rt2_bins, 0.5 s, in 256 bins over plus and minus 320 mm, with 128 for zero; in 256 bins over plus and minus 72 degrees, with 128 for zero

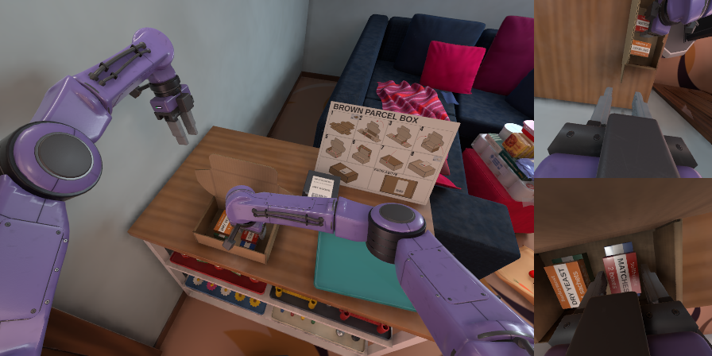R 519 28 837, 19 -8 -98, -36 -93 0, 63. L 661 191 1118, -9 -13 -99, -93 36 4, 38. Base. Head -2 48. Camera 129 -3 1529, 67 -3 -75, -4 -100 0

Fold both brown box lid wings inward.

0 127 128 153 128 128 130 99 128 128 128 128 128 128 153 128 128 128 128 128
